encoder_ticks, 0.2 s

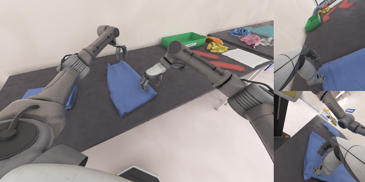R joints 74 22 -53 85 109 -82 -54, 567 104 60, -5 6 -100, -61 79 8, 47, tips 13 17 134, 25 80 135, 7 81 135, -11 81 131. L joints 64 47 -32 54 70 -72 -16, 830 418 61, -5 2 -100, -90 43 5, 45, tips 14 -20 134, 25 -82 135, 7 -82 135, -11 -82 131. Torso joints 585. Base. Head 20 46. Camera 132 30 485, 65 24 -72, 34 -94 0
2891,2303,1447,3020,3283,1115,1434,47,13,17,134,25,80,135,7,81,135,-11,81,131,2771,2580,1682,2667,2849,1232,1871,45,14,-20,134,25,-82,135,7,-82,135,-11,-82,131,585,0,0,2048,2276,2569

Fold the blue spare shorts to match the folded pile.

2890,2332,1448,3062,3256,1157,1526,44,13,20,134,25,81,135,7,81,135,-11,81,131,2741,2601,1681,2755,2778,1237,2039,46,13,-20,134,25,-81,135,7,-82,135,-11,-82,131,585,0,0,2048,2276,2569
